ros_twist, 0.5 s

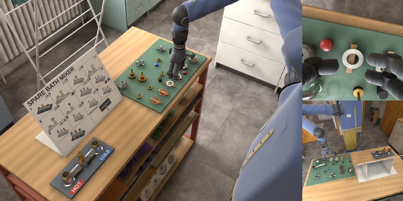R 652 -450 40, -1 1 -100, -4 100 1, 41, tips 0 -33 158, 15 30 160, -15 30 160. Base. Camera 175 694 1192, 33 -58 -74, -88 -48 -1

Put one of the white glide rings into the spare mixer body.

twist: {linear: {x: -0.001, y: 0.000, z: -0.038}, angular: {x: 0.00, y: 0.00, z: 0.00}}
gripper: {position: 0.041}
thumb: {thumb_x: 0.000, thumb_y: 0.000, thumb_z: 0.000}
index: {index_x: 0.000, index_y: 0.000, index_z: 0.000}
middle: {middle_x: 0.000, middle_y: 0.000, middle_z: 0.000}
cmd_vel: {linear: {x: 0.000, y: 0.000}, angular: {z: 0.000}}
